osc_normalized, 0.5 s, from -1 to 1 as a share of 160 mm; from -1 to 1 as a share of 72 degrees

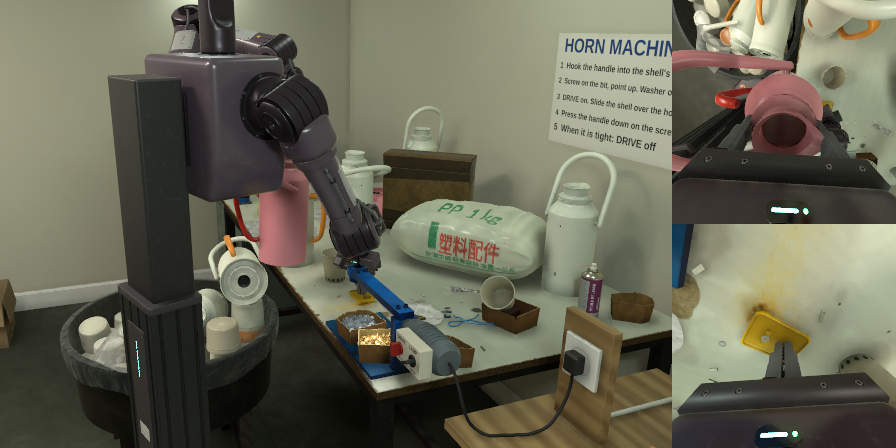R 494 49 20, 23 9 -97, -36 93 0, 2. L 342 188 380, -5 1 -100, 95 -31 -5, 83. Base. Camera -591 -1148 712, 61 74 -30, 77 -64 0

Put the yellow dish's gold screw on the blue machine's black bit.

[-0.081, -0.068, 0.329, 0.002, -0.085, -0.059, 0.99, 0.000, 0.000, 0.000, 0.000, 0.000, 0.000, -0.33, 0.000, 0.000, 0.000]
